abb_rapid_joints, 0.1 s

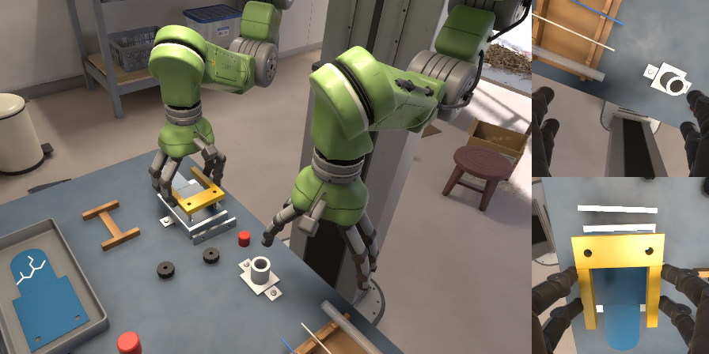R joints -20 -26 44 101 106 164 135, 359 -96 891, 0 0 -100, 99 -15 0, 77, tips 19 -47 147, 18 46 147, -18 46 147, -18 -47 147. L joints 0 -54 85 81 119 149 -138, 360 198 943, 0 0 -100, 23 -97 0, 126, tips 18 74 147, 18 -74 147, -18 -74 147, -18 74 147. Torso joints 747. Base. Camera 705 375 1377, -60 -50 -62, -67 74 5
T_ROB_R: MoveAbsJ [-20.0,-26.4,43.7,100.5,105.9,163.7,134.6], vmax, fine, tool0;
T_ROB_R: g_MoveTo 77.1;
T_ROB_R: Set_thumb [18.6,-47.1,146.9];
T_ROB_R: Set_index [18.4,46.0,147.1];
T_ROB_R: Set_middle [-18.4,46.4,147.1];
T_ROB_R: Set_ring [-18.4,-46.5,146.7];
T_ROB_L: MoveAbsJ [0.2,-53.6,85.3,81.2,119.3,148.7,-137.6], vmax, fine, tool0;
T_ROB_L: g_MoveTo 126.1;
T_ROB_L: Set_thumb [18.4,74.0,146.6];
T_ROB_L: Set_index [18.4,-74.1,146.5];
T_ROB_L: Set_middle [-18.4,-74.1,146.5];
T_ROB_L: Set_ring [-18.4,74.1,146.5];
Set_torso [746.6];
Set_base [0.0,0.0,0.0];

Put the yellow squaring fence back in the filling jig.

T_ROB_R: MoveAbsJ [-20.0,-26.2,43.4,100.6,105.8,163.8,135.0], vmax, fine, tool0;
T_ROB_R: g_MoveTo 62.2;
T_ROB_R: Set_thumb [18.6,-38.0,146.4];
T_ROB_R: Set_index [18.4,29.9,146.0];
T_ROB_R: Set_middle [-18.4,30.1,146.1];
T_ROB_R: Set_ring [-18.4,-29.5,145.4];
